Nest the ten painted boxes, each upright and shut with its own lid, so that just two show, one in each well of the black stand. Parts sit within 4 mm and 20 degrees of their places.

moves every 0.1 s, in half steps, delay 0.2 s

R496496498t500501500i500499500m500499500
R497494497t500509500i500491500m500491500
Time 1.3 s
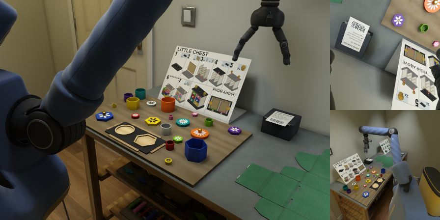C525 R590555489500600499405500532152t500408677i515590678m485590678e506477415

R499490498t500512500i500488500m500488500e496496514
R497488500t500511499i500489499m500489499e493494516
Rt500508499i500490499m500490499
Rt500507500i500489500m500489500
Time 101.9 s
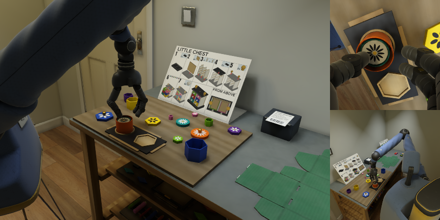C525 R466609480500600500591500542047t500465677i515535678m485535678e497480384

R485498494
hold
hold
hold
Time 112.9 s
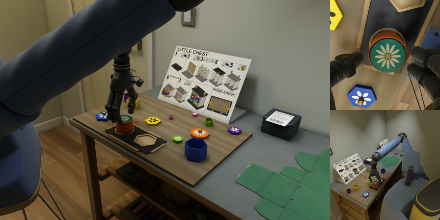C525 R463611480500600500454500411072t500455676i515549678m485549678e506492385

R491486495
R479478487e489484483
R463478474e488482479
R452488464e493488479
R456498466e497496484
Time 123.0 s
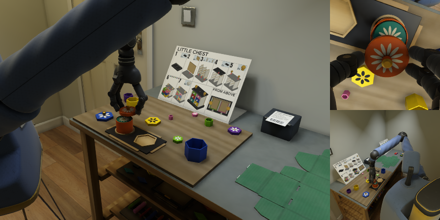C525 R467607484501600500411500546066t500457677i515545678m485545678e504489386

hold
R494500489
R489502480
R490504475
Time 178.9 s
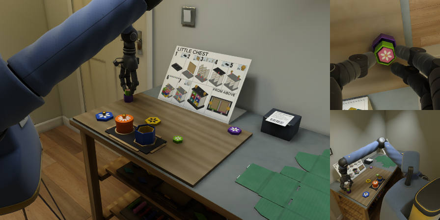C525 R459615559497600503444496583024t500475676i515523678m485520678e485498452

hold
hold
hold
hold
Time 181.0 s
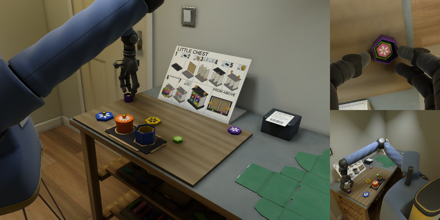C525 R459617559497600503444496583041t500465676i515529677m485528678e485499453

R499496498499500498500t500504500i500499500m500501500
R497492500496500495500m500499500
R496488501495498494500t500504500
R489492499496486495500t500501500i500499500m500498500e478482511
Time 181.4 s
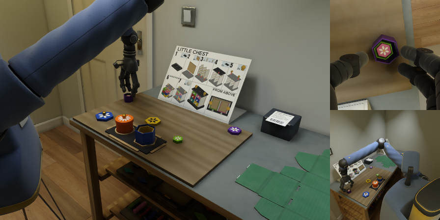C525 R459617558497600502444497583047t500463676i515533678m485532678e485499453

R486496493500468497500t500504499i500497499m500496499e483480501
R489498493502446499500t500501500i500500501m500499500e483478498
R495498497500428500500t500504500i500498500m500498500e479476499
R497496500500410500500t500500501i500501501m500502501
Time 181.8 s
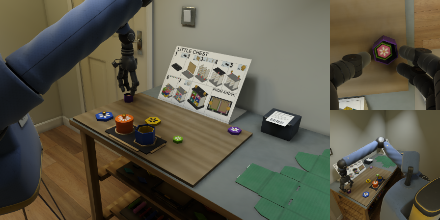C525 R457615558500600500435500576041t500467676i515530677m485530678e480495455

R496498501502398499500
R497498500502392499500e462462500
R497498500500392500500
R499496498500392500500e456462503
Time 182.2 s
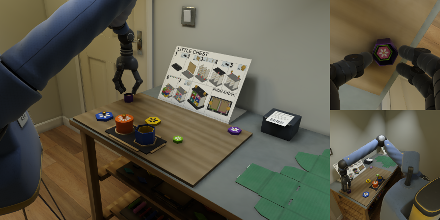C525 R457615558500600500403500523039t500469677i515530678m485530678e475488455

R499498498502394499500
R499498498502402499500
R497498500502410499500
R498498501500416500500e488490502
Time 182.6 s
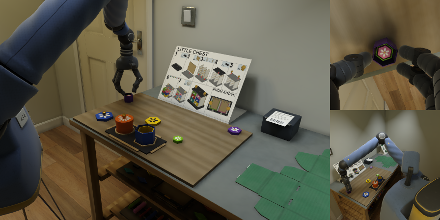C525 R457615558500600500415500447039t500468677i515530678m485530678e465480455

R500496500500414500500e503500500
R499498498501414502500e507504499
R499498498502414499500e499500498
R497498500502416499500e498500501
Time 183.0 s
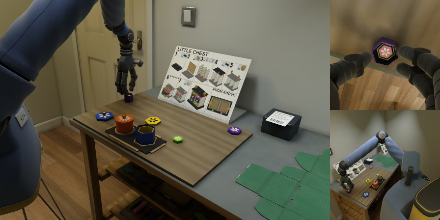C525 R457615558500600499465500406039t500468677i515530678m485530678e461477456

R497498500502414499500e506506501
R499498498500414500500e506506501
R499498498500416500500e504504502
R497496500502426499500e501500502
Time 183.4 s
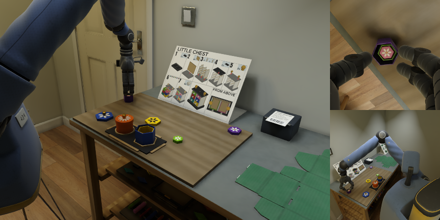C525 R457615558500600500528500404039t500468677i515530678m485530678e460476456

R497498500502440499500e504504502
R499498498500466500500
R500498500500488500500
hold
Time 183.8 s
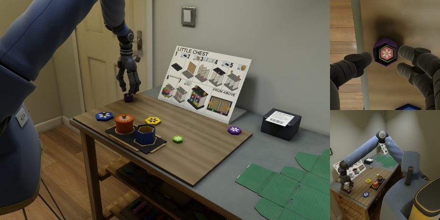C525 R457615558500600500574500432039t500468677i515530678m485530678e460476455

hold
R510498490
R520498481
R527498476
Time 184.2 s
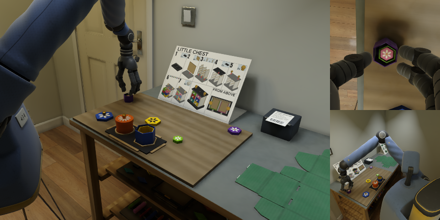C525 R457615558500600500577500437039t500468677i515530678m485530678e460476456

R525498477
R514506486
R503512495
R499512498
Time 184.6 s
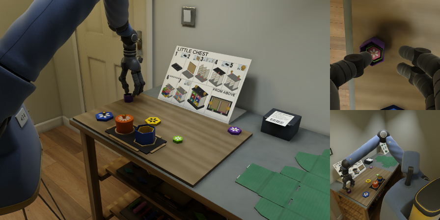C525 R462615553500600500577500436039t500468677i515530678m485530678e463476452

R497508500
R497504500
hold
R497498500
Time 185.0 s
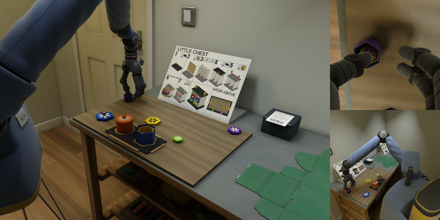C525 R463618553500600500577500436039t500468677i515530678m485530678e464477452

R496498501
R494498502
R494498505
R494498505
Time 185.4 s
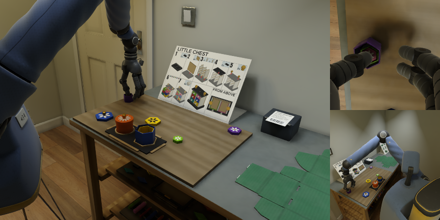C525 R462618553500600500577500436039t500468677i515530678m485530678e464477452

R494498502
hold
R497496500
R499494498
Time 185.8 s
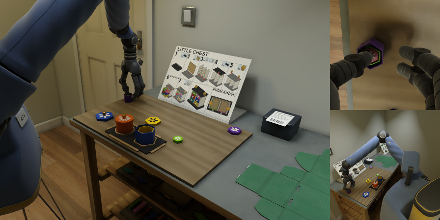C525 R461618554500600500577500436039t500468677i515530678m485530678e464477453

R500490497
R502484496
R502480499
R491484508
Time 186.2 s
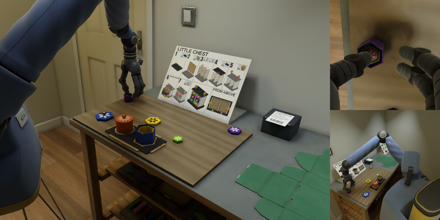C525 R462618553500600500577500436039t500468677i515530678m485530678e464477453

R478494518
R472500523
R474500522
R485498513
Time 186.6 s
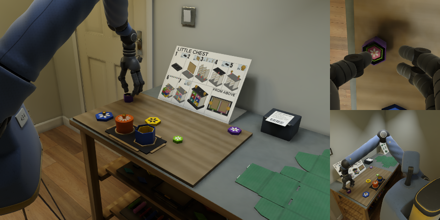C525 R460615555500600500577500436039t500468677i515530678m485530678e462476453

hold
hold
R497498500
R497498500
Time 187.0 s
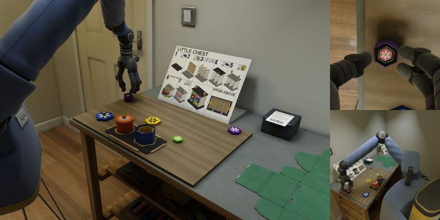C525 R457615558500600500577500436039t500468677i515530678m485530678e460477456

hold
R502494496t500498500i500502500m500502500
R504486489
R511482478500502500500
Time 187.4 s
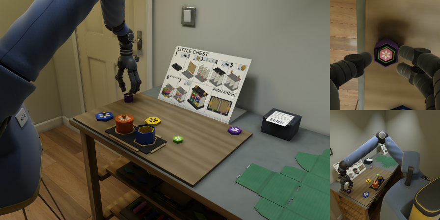C525 R457615558500600500577500436039t500468677i515530678m485530678e461477456

R521486462500504500500
R534492446500508500500
R542496432500512500500
R549498418500514500500
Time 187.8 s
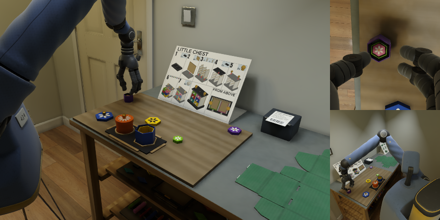C525 R459613554500600500576500435043t500466677i515532678m485532678e462475451

R554500412498514501500
R558502406498514501500e542490425
R556504407499516498500
R554504409499516498500
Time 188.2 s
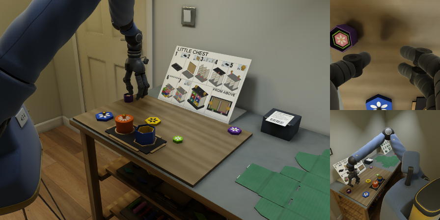C525 R470613537500600501570500428043t500466677i515532678m485532678e472472437

R554504409497516500500
R557506409498516501500e532498425
R556506410500514500500
R556504407499514498500
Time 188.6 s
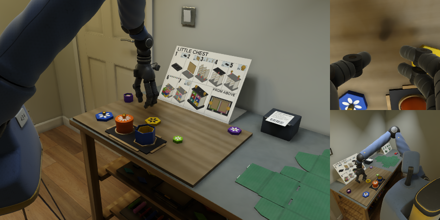C525 R482614517500600501561500421043t500466677i515532678m485532678e480470419

R556504407499516498500
R556506410497516500500e538518417
R556506410497516500500e547532409
R556508410499516498500e552544403
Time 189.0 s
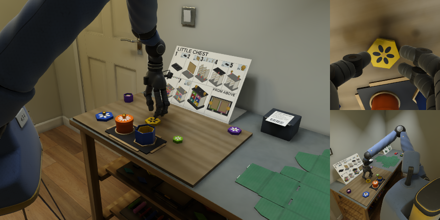C525 R494616497500600501552501414043t500466677i515532678m485532678e485470401

R557508409499516498500e548546401
R552506416499514498500e543546408
R544504425497512500500e538548417
R534504441497510500500e525536438
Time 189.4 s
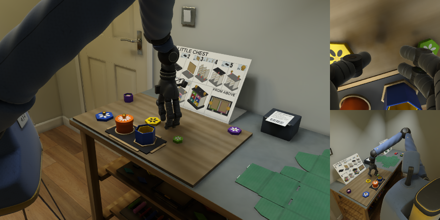C525 R506618477500600501541501409043t500466677i515532678m485532678e495478379

R525502458
R514500476499504498500
R504498492
hold
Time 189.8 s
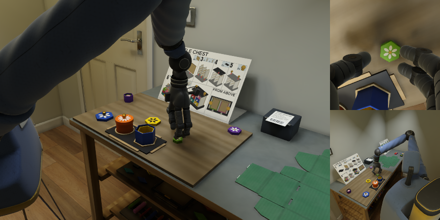C525 R515619464500600501535501406043t500466677i515532678m485532678e500485365

hold
hold
hold
hold
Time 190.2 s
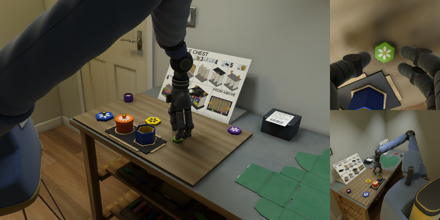C525 R515619462500600500534500406043t500466677i515532678m485532678e500485363

hold
R497510503
R497522503
R497526503e519526505
R498522501e523532499
R497516500e523534494
R497510500e521530493
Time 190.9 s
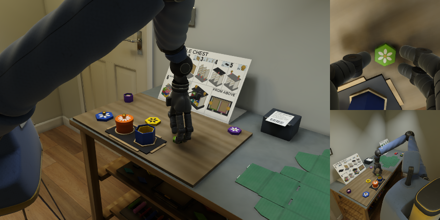C525 R515623463500600500534500406043t500466677i515532678m485532678e502488365

Re513520494
hold
hold
Rt500506500i500495500m500495500
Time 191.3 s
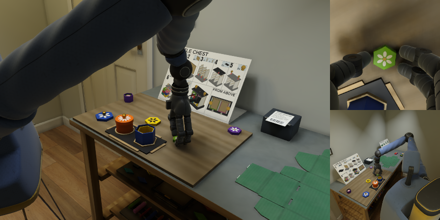C525 R515625462500600500534500406042t500466677i515531678m485532678e506492364

hold
hold
Rt500504500i500495500m500495500
Ri500495500m500495500
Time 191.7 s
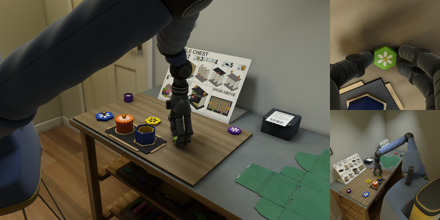C525 R515625462500600500534500406036t500471677i515530678m485530678e506492364

Rt500501500i500499500
Rm500494500
hold
hold
Rt500503499i500498499m500497499
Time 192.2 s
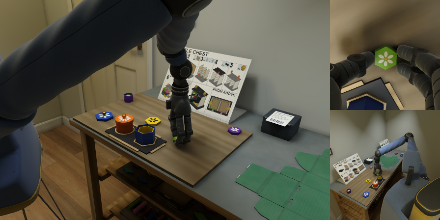C525 R515625462500600499534499406034t500472677i515528678m485530679e506492364

Rt500504499i500497499
hold
R497500503
R497498503
R497492503
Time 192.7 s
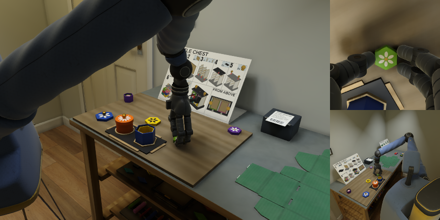C525 R515625462500600499534499406033t500474677i515528678m485531678e506492364

R495484504
R490476510500504500500
R483474524500510500500
R473476543500518500500
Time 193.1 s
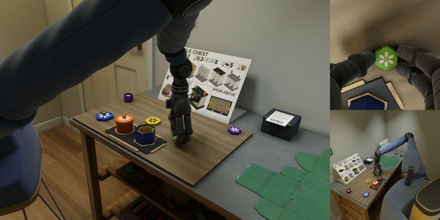C525 R515624463500600500534500406032t500474677i515528678m485528678e505492363

R462478557500526500500
R455482568500530500500e500496562
R451484576500534500500e499498568
R448486582500536500500e501502574
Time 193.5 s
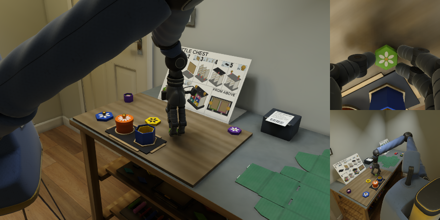C525 R510619471500600500522500402032t500474677i515528678m485528678e505490370

R446488583501538502500e500506575
R448488582501538502500
R447490580500536500500
R448490582500536500500
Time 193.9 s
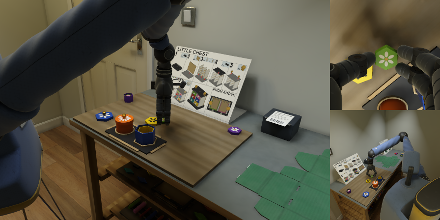C525 R500617488500600500495500400032t500474677i515528678m485528678e504489386

R448492582501536502500
R446492583501538502500e491512577
R447494580500536500500e486510581
R447492580500536500500e485512580
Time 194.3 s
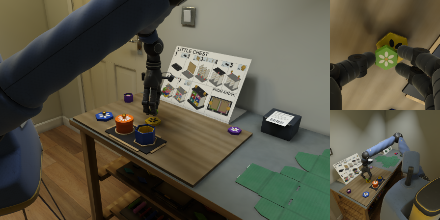C525 R489615505500600500468500405032t500474677i515528678m485528678e503491403

R448494582500536500500e485516577
R448494582500536500500e481518578
R448494582500536500500e480520576
R448494582502538499500e477520576
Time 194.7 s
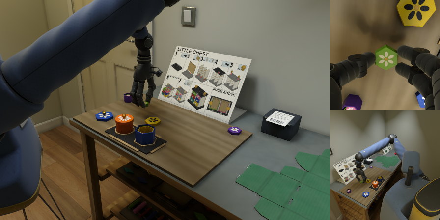C525 R479614522500600499444500417032t500474677i515528678m485528678e499493420

R448494582502538499500e474520576
R448494582500536500500e470520577
R448496582501536502500e467522576
R450496577501534502500
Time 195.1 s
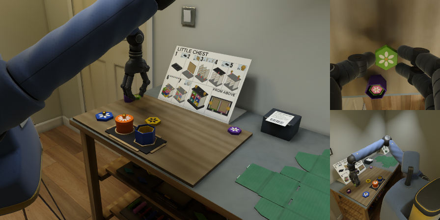C525 R468613540500600500423500436032t500474677i515528678m485528678e493496438

R457496564500530500500
R467496551502522499500
R475496539502514499500
R483498524502508499500
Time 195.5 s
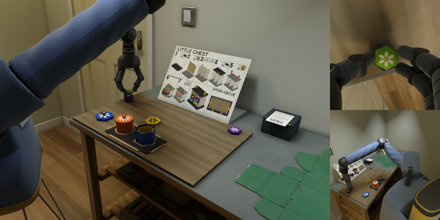C525 R458613556500600499410499457032t500474677i515528678m485528678e486500453

R492498509
hold
hold
hold
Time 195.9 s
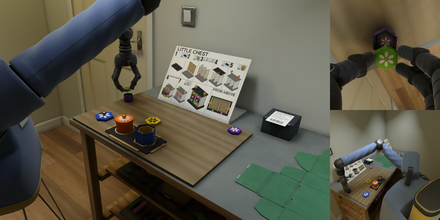C525 R455613562500600500407500464032t500474677i515528678m485528678e482502458

R497498500
R499498498500502500500
R501500492500504500500
R506502485500506500500
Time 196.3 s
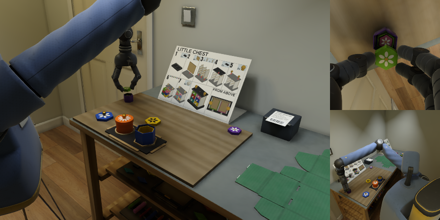C525 R455613562500600500407500464032t500474677i515528678m485528678e482502458

R509506482500508500500
R509508482500508500500
R505508488500506500500
R501508494
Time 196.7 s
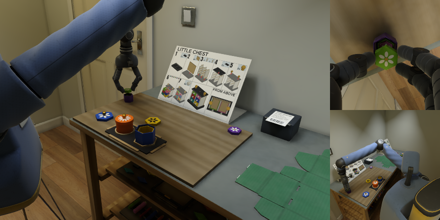C525 R456614559500600500405500468032t500474677i515528678m485528678e485502456

R499510498
R497512500
R499508498
hold
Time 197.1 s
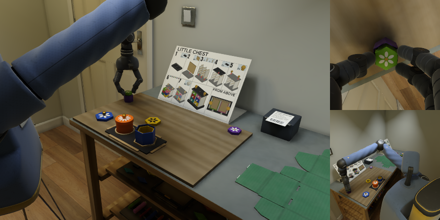C525 R457616558500600500405500470032t500474677i515528678m485528678e487504455

R499498498
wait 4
R499498498
hold
hold
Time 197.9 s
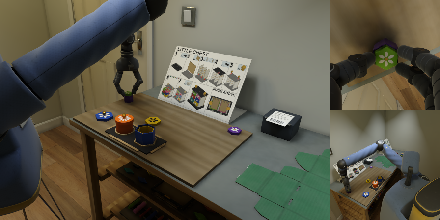C525 R457617558500600500405500470032t500474677i515528678m485528678e487505455

hold
Rt500499500i500501500m500501500
hold
hold
Rt500499500i500501500m500502500
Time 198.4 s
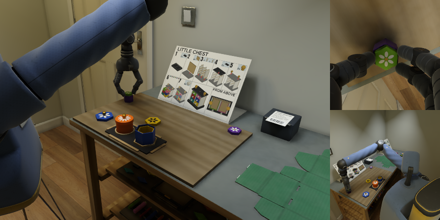C525 R457617558500600500405500470033t500473677i515529678m485529678e487505455

hold
Rm500502500
Rt500499500i500501500m500502500
Ri500501500m500502500
Rt500499500i500501500m500502500
Rt500499500i500501500m500502500
Ri500501500m500502500
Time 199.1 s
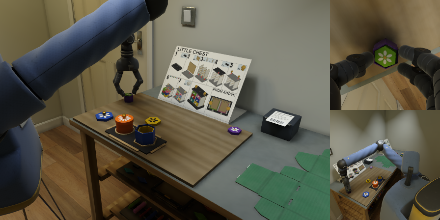C525 R457617558500600500405500470038t500471677i515530678m485533678e487505455

Rt500499500i500501500m500502500
Rt500497500i500499500m500497500
R492488496i500499500
R484476493e493484495
R469476487e482468494
R455484483e478462495
R456498484e483476498
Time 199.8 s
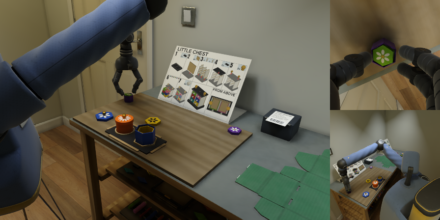C525 R456615557500600500405500470040t500468677i515530678m485531678e486503455

R468506490
R484510493
R495506497
R499506498
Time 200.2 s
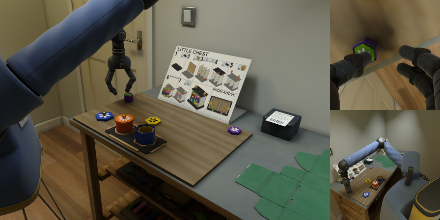C525 R448614554501600500405501470040t500468677i515530678m485531678e483497454

R497506500
R497508500
R497508500
R500508500
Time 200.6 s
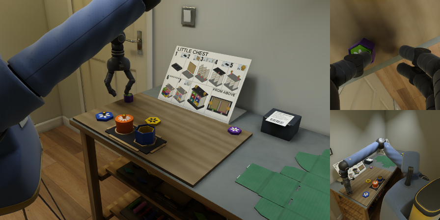C525 R447616554500600500405500470040t500468677i515530678m485531678e483499454

R500506500
hold
Rt500499500
hold
R500504500
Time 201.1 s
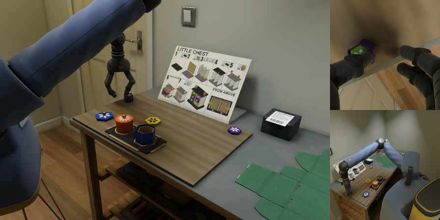C525 R447617554501600500405501470039t500469676i515530678m485531678e484499455

R501502502
Rt500498501
hold
hold
R498494501t500497502
